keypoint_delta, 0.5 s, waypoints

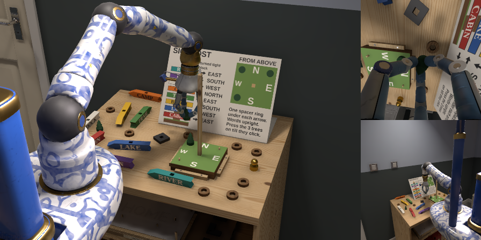R 5 793 1392, -9 99 -9, 73 12 68, 15, tips 0 -14 145, 14 8 145, -15 8 145. Base. Camera 1666, -1 51 86, 100 2 0

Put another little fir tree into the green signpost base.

R587507433532490459489493450t500510495i487494493m514492492 B500500500
